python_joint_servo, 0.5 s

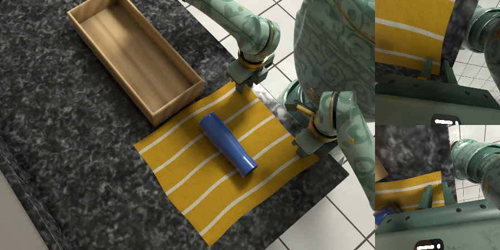R joints 109 36 -86 134 -119 112 -30, 363 -113 13, 0 0 -100, -100 -1 0, 24. L joints 101 35 -78 136 138 -123 54, 355 113 13, 1 0 -100, -100 -1 -1, 26. Torso joints 215. Base. Camera 768 187 873, -23 -32 -92, -81 59 0
right.servo_j([1.905, 0.630, -1.504, 2.331, -2.074, 1.959, -0.517])
right.gripper.move(0.024)
left.servo_j([1.763, 0.609, -1.358, 2.367, 2.408, -2.149, 0.940])
left.gripper.move(0.026)
torso.move(0.215)
base.move(0.000, 0.000, 0.000)

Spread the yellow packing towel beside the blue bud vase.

right.servo_j([1.903, 0.632, -1.514, 2.312, -2.081, 1.952, -0.535])
right.gripper.move(0.012)
left.servo_j([1.750, 0.611, -1.357, 2.341, 2.406, -2.153, 0.914])
left.gripper.move(0.010)
